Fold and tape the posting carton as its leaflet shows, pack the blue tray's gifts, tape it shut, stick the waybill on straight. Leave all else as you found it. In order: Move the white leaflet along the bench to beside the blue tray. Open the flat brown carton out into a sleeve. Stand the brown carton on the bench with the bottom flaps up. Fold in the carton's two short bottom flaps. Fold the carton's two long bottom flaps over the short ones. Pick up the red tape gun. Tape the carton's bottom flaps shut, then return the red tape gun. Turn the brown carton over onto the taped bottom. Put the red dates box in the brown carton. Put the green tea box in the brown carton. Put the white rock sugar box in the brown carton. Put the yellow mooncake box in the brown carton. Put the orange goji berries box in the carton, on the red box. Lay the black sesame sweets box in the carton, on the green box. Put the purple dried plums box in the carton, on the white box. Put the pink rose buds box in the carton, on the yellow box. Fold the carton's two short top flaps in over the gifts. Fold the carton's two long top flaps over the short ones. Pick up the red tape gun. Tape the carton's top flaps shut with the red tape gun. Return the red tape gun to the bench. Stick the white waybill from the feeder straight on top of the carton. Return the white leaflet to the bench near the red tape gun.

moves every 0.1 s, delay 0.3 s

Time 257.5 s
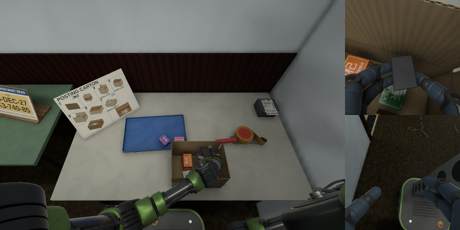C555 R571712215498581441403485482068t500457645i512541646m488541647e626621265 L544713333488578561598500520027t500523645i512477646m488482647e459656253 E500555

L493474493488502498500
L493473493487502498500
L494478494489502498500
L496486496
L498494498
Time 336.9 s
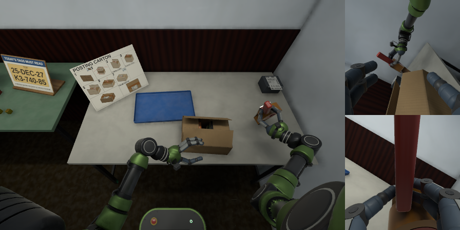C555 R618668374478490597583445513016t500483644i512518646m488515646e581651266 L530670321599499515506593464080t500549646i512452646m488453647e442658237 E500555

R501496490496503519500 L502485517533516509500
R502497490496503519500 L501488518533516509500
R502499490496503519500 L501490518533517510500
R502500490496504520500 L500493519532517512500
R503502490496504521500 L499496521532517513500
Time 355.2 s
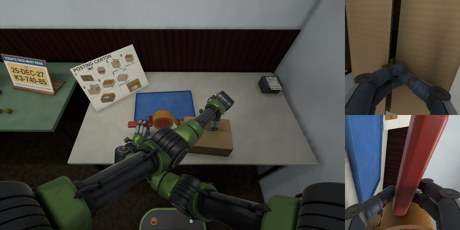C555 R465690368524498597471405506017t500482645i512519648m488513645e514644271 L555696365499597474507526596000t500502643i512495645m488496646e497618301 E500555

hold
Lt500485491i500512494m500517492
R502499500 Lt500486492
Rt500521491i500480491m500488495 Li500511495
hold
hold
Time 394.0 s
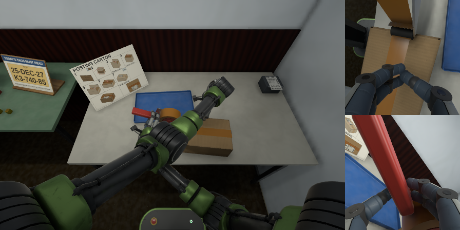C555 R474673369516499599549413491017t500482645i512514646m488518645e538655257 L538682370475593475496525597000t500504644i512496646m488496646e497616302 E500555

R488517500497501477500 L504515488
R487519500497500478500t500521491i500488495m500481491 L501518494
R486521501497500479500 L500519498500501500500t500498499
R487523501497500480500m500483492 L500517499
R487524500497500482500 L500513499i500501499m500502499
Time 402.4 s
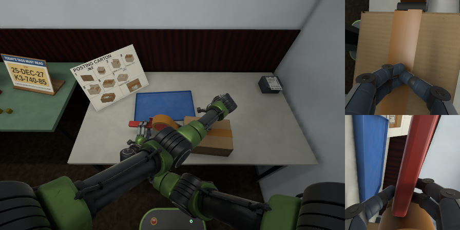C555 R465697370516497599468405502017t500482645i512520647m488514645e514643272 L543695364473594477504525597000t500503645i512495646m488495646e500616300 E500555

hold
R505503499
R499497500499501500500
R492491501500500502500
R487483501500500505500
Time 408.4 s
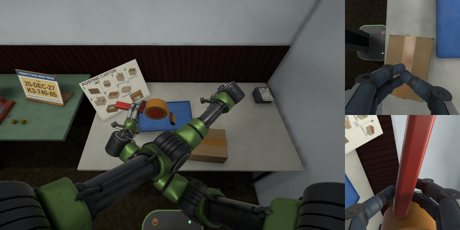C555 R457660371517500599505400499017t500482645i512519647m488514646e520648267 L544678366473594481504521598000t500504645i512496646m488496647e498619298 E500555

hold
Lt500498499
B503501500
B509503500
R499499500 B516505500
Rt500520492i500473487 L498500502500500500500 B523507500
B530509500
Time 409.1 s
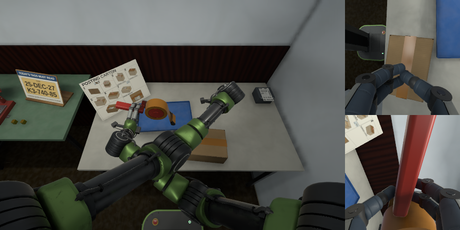C555 R457660371517500599505400499017t500482645i512519647m488514646e520648267 L544678366473594481504521598000t500504644i512496646m488496646e498619298 E500555

B537511500
B542513500
B546514500
B550515500
B553516500
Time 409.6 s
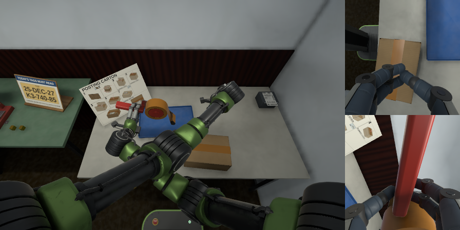C555 R457660371517500599505400499017t500482645i512519646m488514646e520648268 L544678367473594481504521598000t500504644i512496646m488496646e498619299 E500555

B554517500
Rt500521491i500474487m500495498 B555517501
B555517501
B554517500
B552516500
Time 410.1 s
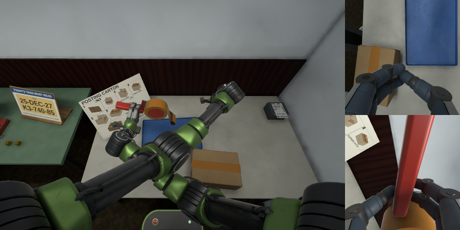C555 R457660371517500599505400499017t500482645i512519646m488514646e519648270 L544678366473594481504521598000t500504644i512496646m488496646e497619301 E500555

B548515500
B544514500
B539512500
B533510500
B527508500
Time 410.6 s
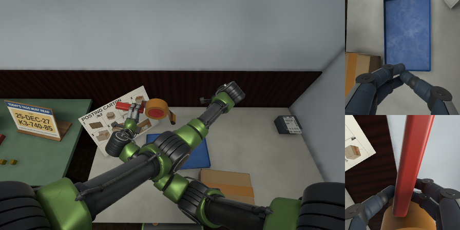C555 R457660370517500599505400499017t500482645i512518646m488514646e520648266 L544678366473594481504521598000t500504644i512496646m488496646e498619296 E500555

B520506500
B513504500
hold
Lm500501499
hold
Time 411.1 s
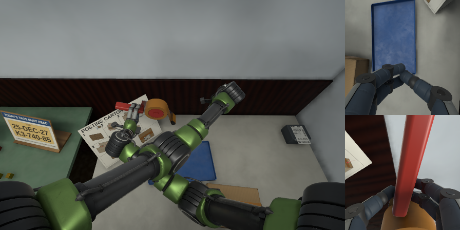C555 R457660370517500599505400499017t500482645i512518646m488514646e520648266 L544678365473594481504521598000t500504644i512496646m488496646e498620296 E500555

hold
Lt500499500
hold
hold
hold
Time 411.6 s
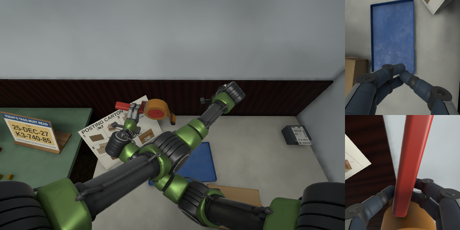C555 R457660371517500599505400499017t500482645i512518646m488514645e520648267 L544678366473594481504521598000t500504644i512496646m488496646e498619298 E500555

hold
hold
hold
hold
R506511500499498491500 L506494489501502501500
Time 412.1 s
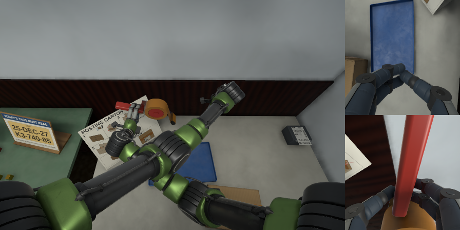C555 R457660370517500599505400499017t500482645i512518646m488514645e520648266 L544678366473594481504521598000t500504645i512496646m488496646e498619297 E500555

R514525501498496483500 L513488478501504502500
R527540501497494474500 L518481467502505502500
R538546500496494468500 L517478462502505501500
R548547500495495464500 L512478463502504500500
R555545500494497463500 L505479466501504498500
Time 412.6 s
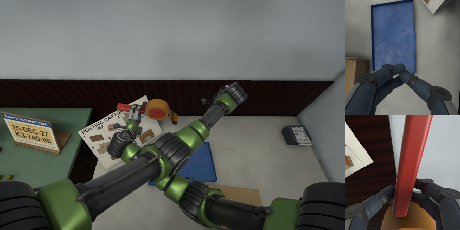C555 R459664371515500599496400500017t500482645i512518646m488514645e522648266 L546676363472594482506520598000t500504645i512496646m488496646e499621295 E500555

R559540499494498462500 L499481470500503497500m500502499
R562536498494500463500 L493483473500502496500
R565530496493501463500 L489486476500501496500
R568526494493502463500 L486488477500501495500t500498499
R569521492492503463500 L484489478500500495500
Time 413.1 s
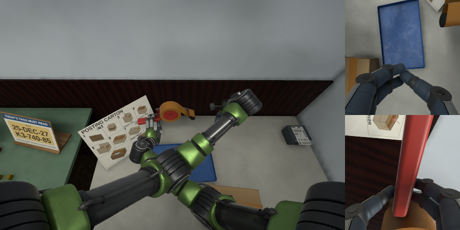C555 R480684372507502600447415505017t500482645i512518646m488514645e531653263 L550667348472595487513517598000t500504645i512496646m488496646e498629286 E500555

R569517490491504464500 L482490479500500495500
R568513488490506464500 L480492479500500495500
R568509487490506465500 L478494480500500495500
R566506486488506465500 L477496479500500494500
R565504485487507466500t500521491i500477489m500493498 L477497478501500494500
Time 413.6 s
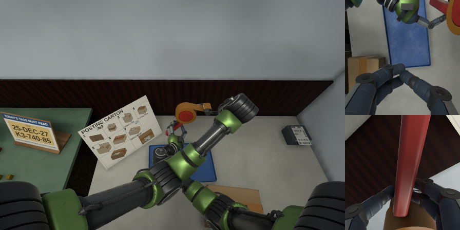C555 R514697369513510599408464516017t500482645i512518646m488514646e545657255 L544661338481597488515515598000t500504644i512496646m488496646e489639278 E500555

R562502484486508466500 L478499477501499495500
R560500483485508467500i500481492m500487496 L478501477502499496500
R558498482484509468500i500483493m500483494 L479503477502499496500
R555496482483509470500 L480504476502499496500
R553496481481510471500m500481493 L482505475502499497500
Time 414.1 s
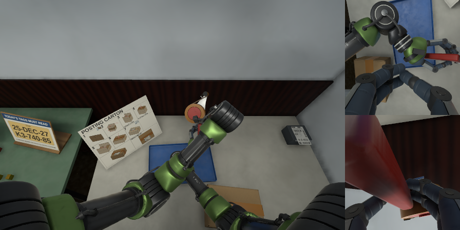C555 R544701363530519593406520527018t500482645i512513643m488520648e552658248 L535660329489599489516512598000t500504644i512496646m488496646e479647270 E500555

R551495481480511472500 L483506475502499497500
R549494481479512473500i500484494 L484507475502499498500
R547494481477512475500 L485509475503499498500
R545494481476513477500 L486510475503500498500
R544494481475514478500 L487511475503500499500
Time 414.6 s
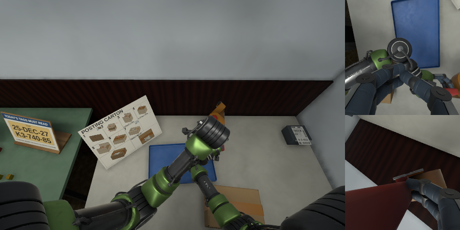C555 R567700356551526582427564525018t500482645i512513643m488520648e555658243 L527662319495600493515508599000t500504644i512496646m488496646e470652263 E500555

R543494481474515480500 L489511476503501499500
R542493481473515481500 L490512476
R540493481472516484500i500485495m500480493 L491513476502502500500
R538493480471516486500 L491513477503503500500
R537492480470517488500 L492513477503504500500
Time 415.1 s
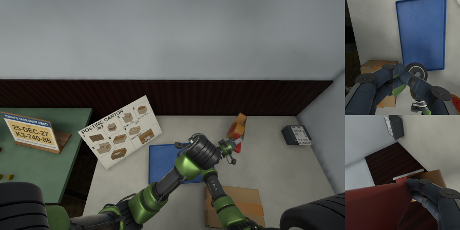C555 R589698348576532557459591504018t500482645i512513643m488520648e555658241 L522667309497600497515503599000t500504644i512496646m488496646e459656253 E500555

R536492480470518490500 L492514477503504500500
R534491481469518492500 L493514477502505500500
R533492481469518495500 L494515477502505500500
R532492480468518497500 L494514478502506500500
R530493481469518500500m500480492 L494514478501507500500
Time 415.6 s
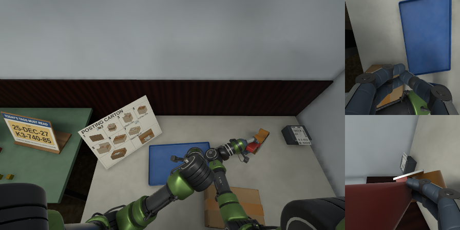C555 R609696338593532515475590465018t500482645i512514644m488520648e555658245 L518673298497600502520498598000t500504644i512496646m488496646e446658245 E500555

R528494481469518504500 L494514478501508500500
R526494481469518507500 L494514478500509500500
R524496482469517511500 L494513479499510500500
R521497484471515512500 L495512480498510499500
R513498489481510510500 L496508486
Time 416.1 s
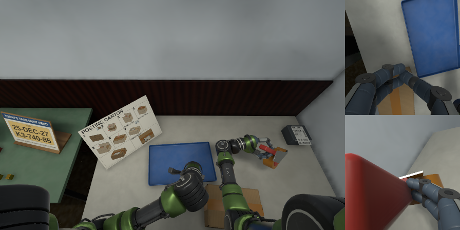C555 R623693328592530473460564435017t500483645i512514645m488519647e556657252 L516680289498600505531496595000t500504644i512496646m488496646e436657241 E500555

hold
R500497498497501501500 L499500497500501500500
hold
R499498499
R500499499499500501500 L499500498500501500500
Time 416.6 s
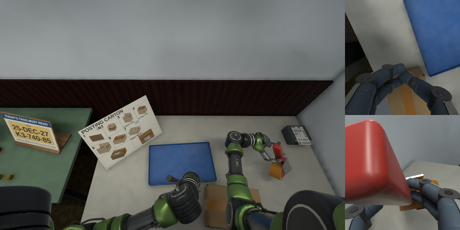C555 R630693323581530449441535427017t500483645i512515645m488518646e558657258 L514684283498600503540497592000t500504644i512496646m488496646e431657239 E500555

R505500495491504508500 L497503492499504499500t500499500
R509501491483508515500 L496506486498507499500
R510504490481509517500 L496507484497508499500
R506509493485507515500 L496506486497507499500t500499499
R503516495490504510500 L498503490
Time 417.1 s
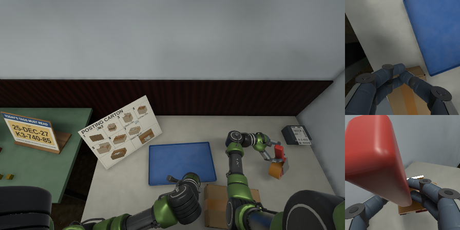C555 R631693322578530445438527427016t500483645i512515646m488518646e559656260 L514685281499600503543498590000t500504645i512496646m488496646e428656239 E500555

R501522497495503507500 L498501495499502499500
R501526498500503504500
R500526499505505503500 Lm500502500
R500522500510509504500
R500518500514513505500
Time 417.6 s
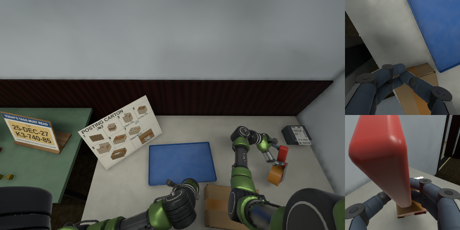C555 R634700319566533433428501430016t500483645i512515646m488517646e561655266 L513687277500600500550500587000t500504644i512496646m488496646e425656238 E500555

R501516499517515507500
R501515498519517508500
R501516499520517508500
R501517499520517508500
R501520499520517509500m500487494
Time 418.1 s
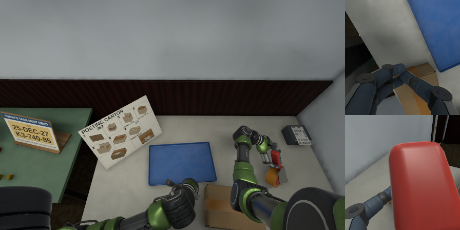C555 R634710319552549430417508444016t500483644i512517646m488517646e565653272 L513687277500600500550500587000t500504644i512496646m488496647e425656238 E500555

R501522498520517510500m500491496
R501526497520517511500t500524490m500494497
R501529496520517513500m500498499
R502531496521517515500t500528489i500480493m500493497
R502531497521516516500 Lt500498500
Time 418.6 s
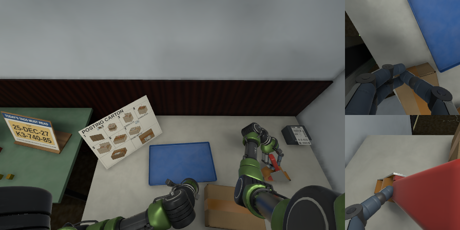C555 R635717320531572438406516472020t500477646i512519646m488510644e569652275 L514687277501600500550500587000t500504644i512496646m488496647e426656239 E500555

R500536495521517515500m500487494
R498541493519518514500
R497541491515520512500 Lt500499499
R502502501500500500500t500516495m500494499 L503500502i500501500m500501499
hold
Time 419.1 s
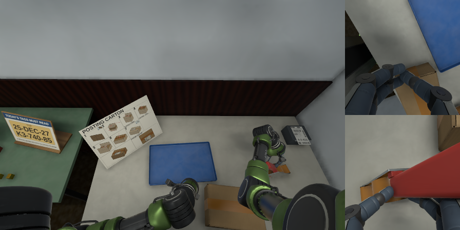C555 R637725322510591461401512502017t500480643i512520646m488510643e573652273 L514687278501600500550500587000t500504645i512496646m488496647e427656240 E500555

Lt500498499i500502499m500502499
Li500502499
R500504498 L500500499
hold
R500503498m500492497
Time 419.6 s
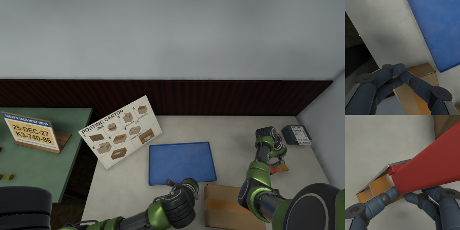C555 R636726321509592462401511504009t500488642i512519647m488510643e571652272 L513687277500600500550500587000t500504644i512496646m488496646e426656238 E500555

R499502498
R499501498
R499500498
R500499498500500500500
R501497497504503501500
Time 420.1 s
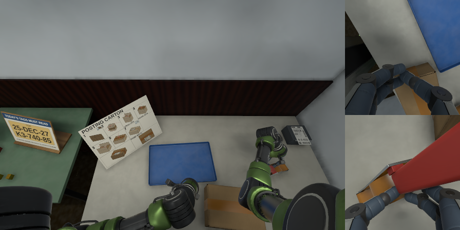C555 R636726321508592462401511504010t500488642i512520647m488510643e572652272 L514687277500600500550500587000t500504644i512496646m488496646e426656238 E500555

R503496496507506502500t500514494m500494498
R504495496510507503500t500513495i500482494m500497500
R505494496510507503500i500482493
R504495496511507502500t500515493i500480492m500497499
R504496496511507502500t500516492i500479492m500496499
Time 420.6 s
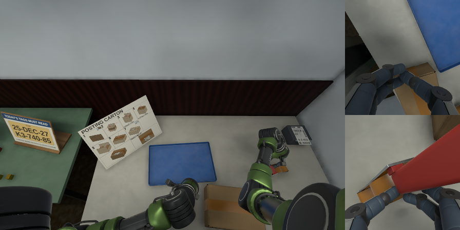C555 R636725320504595469401508511009t500488643i512520647m488507642e571653269 L513687277500600500550500587000t500504644i512496646m488496646e425656238 E500555

R503496497511507501500i500480492
R504497496511507501500t500516492
R503498496511506501500
R503498496512506501500
R503499496512506501500
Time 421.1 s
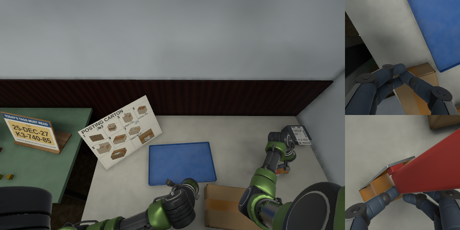C555 R638724320499599483402502521008t500488643i512519647m488507642e571654265 L513687277500600500550500587000t500504644i512496646m488496646e425656238 E500555

R503500495512506501500
R503500496512506501500
R502501495512506501500
R502502496512506500500
R502503495512506500500
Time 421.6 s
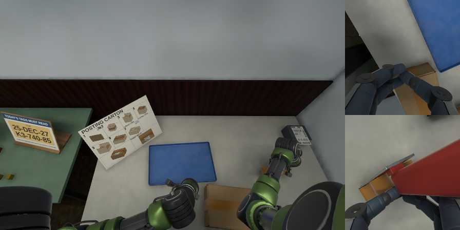C555 R640724319496600502405496530007t500489642i512519647m488507642e569656260 L513687277500600500550500587000t500504644i512496646m488496646e425656238 E500555

R502504496512506500500i500479492m500501501
R502505496512506500500
R502506496512506499500t500510496i500478492
R501506496511505500500
R500506497
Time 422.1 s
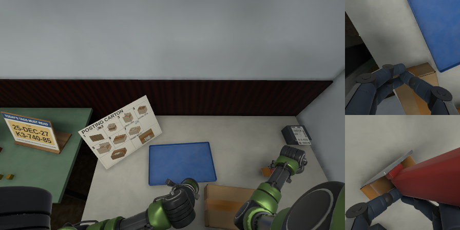C555 R642725318497597522408489538001t500493640i512519647m488504641e565657253 L514687277500600500550500587000t500504644i512496646m488496646e426656238 E500555

hold
hold
hold
R499505500500500500500t500506498i500482494m500501501
R500505498t500505499i500484494m500503501
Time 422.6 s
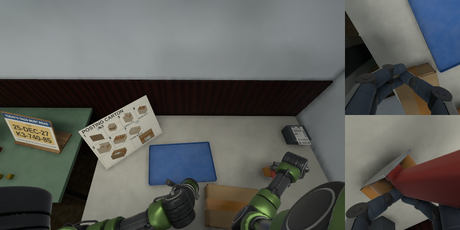C555 R643725317499595532410486541001t500494640i512519647m488504642e563657251 L514687278500600500550500587000t500504644i512496646m488496646e426656239 E500555

R500505495499500500500t500503500i500485495m500504502
R500504493t500502500
R500504492498501501500i500485495m500504502
R500503492t500501501m500505503
R500503492498501501500t500500501
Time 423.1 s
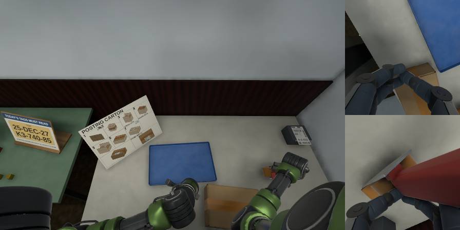C555 R643725316500595531410486541001t500494640i512520647m488505641e563657250 L514687277500600500550500587000t500504644i512496646m488496646e426656239 E500555

R500503492m500506503
R500503491497500501500
R500503491497501501500i500483494
R499503491497501501500
R499503492497501501500i500484494m500507504
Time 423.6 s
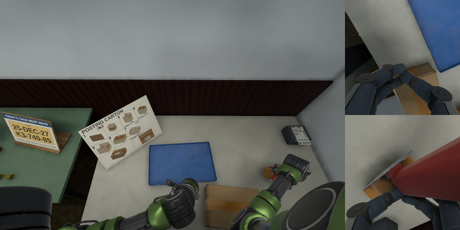C555 R643725313500595530410487542002t500493641i512520647m488505641e562658250 L513687277500600500550500587000t500504644i512496646m488496646e426656238 E500555

R500504492497500501500t500503499
R500504492496500501500
R500504492
R499504492496500501500i500486494m500509505
R500505492
